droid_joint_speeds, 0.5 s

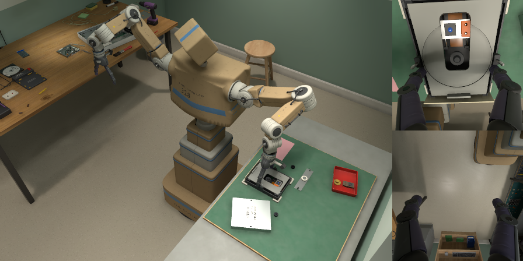R joints -3 146 9 97 -78 55 21, 309 -468 268, 0 0 -100, 0 100 0, 126, tips 0 -74 146, 0 74 147. L joints 17 115 -25 125 -67 14 -60, 225 514 51, 0 0 -100, 100 0 0, 116, tips 0 67 147, 0 -66 148. Torso joints 392. Base. Camera 1236 888 1386, -56 -44 -70, -60 80 -2

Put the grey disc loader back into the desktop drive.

[0.00, 0.00, 0.00, 0.00, 0.00, 0.00, 0.00, 0.00, 0.000, 0.000, 0.000, 0.000, 0.000, 0.000, 0.00, 0.01, 0.01, 0.00, -0.01, 0.02, 0.00, 0.01, 0.000, 0.042, -0.006, 0.000, -0.061, -0.008, 0.000, 0.000, 0.000, 0.000]
